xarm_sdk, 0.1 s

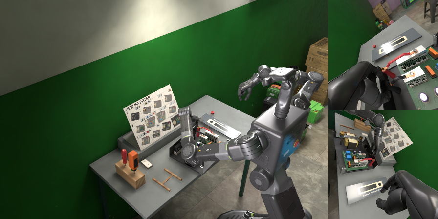R 369 -298 272, 0 0 -100, 71 71 0, 7, tips 15 31 124, 15 62 125, 6 43 74, -10 40 66, -21 39 60. L 518 17 106, 0 1 -100, -23 97 1, 16, tips 15 -26 124, 16 -69 125, 7 -45 64, -10 -43 56, -22 -42 51. Base. Camera -477 1252 1375, 59 -57 -57, -70 -71 -1
right.set_servo_cartesian([368.9, -298.4, 272.1, -179.9, -0.1, 135.1])
right.set_gripper_position(60)
right.move_thumb(15.2, 31.2, 124.4)
right.move_index(15.4, 62.4, 125.1)
right.move_middle(6.2, 43.5, 74.3)
right.move_ring(-10.1, 40.3, 66.0)
right.move_little(-21.2, 39.3, 59.8)
left.set_servo_cartesian([517.6, 17.4, 106.4, 179.6, 0.1, -166.5])
left.set_gripper_position(142)
left.move_thumb(14.7, -25.9, 123.7)
left.move_index(15.8, -69.1, 125.4)
left.move_middle(6.8, -45.0, 63.7)
left.move_ring(-10.0, -42.6, 56.1)
left.move_little(-22.1, -42.0, 51.2)
base.move(0.0, 0.0, 0.0)

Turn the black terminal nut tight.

right.set_servo_cartesian([369.1, -299.0, 271.8, -179.8, -0.1, 135.1])
right.set_gripper_position(63)
right.move_thumb(15.3, 30.8, 124.4)
right.move_index(15.3, 62.7, 125.1)
right.move_middle(6.1, 43.5, 74.4)
right.move_ring(-10.2, 40.9, 65.4)
right.move_little(-20.9, 39.4, 59.9)
left.set_servo_cartesian([516.3, 16.0, 107.4, 179.5, 0.1, -141.5])
left.set_gripper_position(149)
left.move_thumb(14.3, -24.7, 123.7)
left.move_index(14.8, -69.1, 125.4)
left.move_middle(6.8, -44.3, 66.3)
left.move_ring(-10.0, -42.6, 59.1)
left.move_little(-22.1, -41.2, 52.0)
